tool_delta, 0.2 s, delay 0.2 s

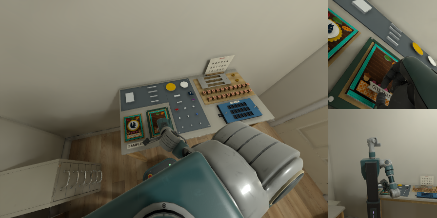R -16 649 229, -2 100 9, -21 -10 97, 2, tips 18 33 106, 18 57 108, 7 44 68, -10 41 60, -21 40 55. Base. Head -28 60. Camera 667, 0 87 49, 100 0 0

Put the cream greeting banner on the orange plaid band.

R505495512500500500498t500501499i500497498m500500501r500500500l500500500 B500500500
